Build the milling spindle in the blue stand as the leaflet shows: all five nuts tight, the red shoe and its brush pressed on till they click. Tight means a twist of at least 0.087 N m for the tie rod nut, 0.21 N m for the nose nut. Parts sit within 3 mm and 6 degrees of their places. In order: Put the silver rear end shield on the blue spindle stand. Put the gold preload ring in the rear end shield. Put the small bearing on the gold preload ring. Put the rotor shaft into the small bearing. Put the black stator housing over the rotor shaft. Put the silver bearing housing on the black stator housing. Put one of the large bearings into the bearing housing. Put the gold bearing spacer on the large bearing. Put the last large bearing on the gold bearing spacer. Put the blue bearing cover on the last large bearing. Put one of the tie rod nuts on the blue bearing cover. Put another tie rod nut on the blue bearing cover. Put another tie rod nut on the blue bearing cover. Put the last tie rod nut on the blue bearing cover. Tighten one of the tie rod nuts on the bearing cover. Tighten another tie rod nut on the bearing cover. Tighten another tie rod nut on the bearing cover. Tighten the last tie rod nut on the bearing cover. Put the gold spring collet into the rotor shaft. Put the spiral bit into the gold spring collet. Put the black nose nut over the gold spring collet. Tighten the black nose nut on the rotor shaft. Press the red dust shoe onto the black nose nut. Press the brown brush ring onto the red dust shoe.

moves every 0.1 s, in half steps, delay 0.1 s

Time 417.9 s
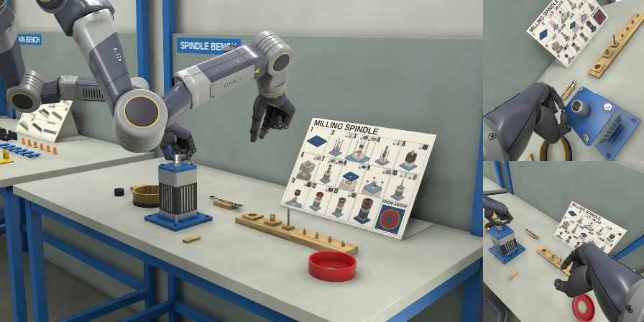C513 R512558570470594517549499587012t515528625i515566625m506544574r490540566l479539560e457540498 L457594651501600500414501450000t517464606i518442608m506457574r490460566l478461560e354542642

L495504498501424502500t501500498i501503498m500499499r500500499l501500499
L493504498501466502500t501498498i501504497m500500498r500500497l501500498
L494504500501492502500t501495497i501507496m500500497l501500497
Lm500500497r500500497
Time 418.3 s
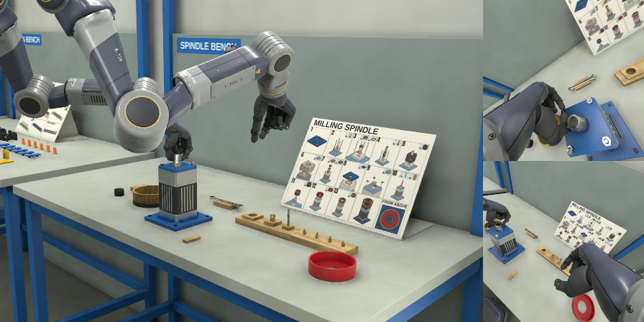C513 R512558570470594517549500587012t515528625i515566625m506544574r490540566l479539560e457540498 L457594651501600500443501418000t518465606i519444608m506457573r491460564l479461558e361545635

L491502499501502502500t500493497i501507497m500500497r500500497l500500498
L494502500501530502500i501508496m500500497l500499498e482496513
L494504500501568502500t501492497m500500497r499499498
L494504500500590500500t501492496i502509495m500500497r499499498l500499498
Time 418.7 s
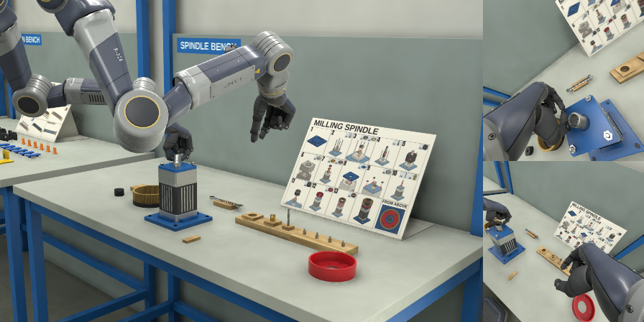C513 R512558570470594517549499587012t515528625i515566625m506544574r490540566l479539560e456540498 L457594651500600501431501428000t517465606i518444608m506457569r491460561l479460555e360545636

L494504502500596500500e466470553
L496504501501592502500t501491495i502510494m500499498r500499498l500499498
L496504501501584502500
L496504501500580500500t501489495i502511494m500499498r500499498l500499498
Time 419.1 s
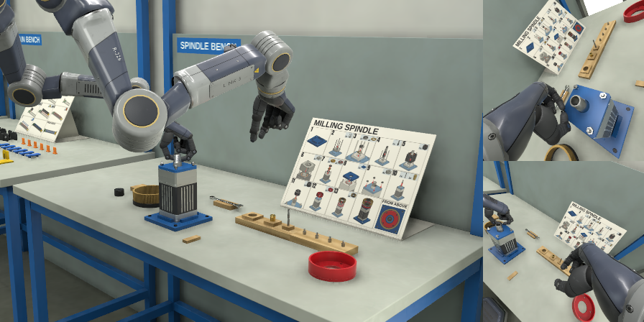C513 R512558571470594517549499587012t515528625i515566625m506544574r490540566l479539560e456540499 L457594651500600501400500495000t517465606i519444608m506456566r490459559l478459553e354537649

L495504504500578500500
L497504503500578500500t501488494i502512493m500500498r500499498
L496504501500584500500
L498504501500592500500m500500498l500500499
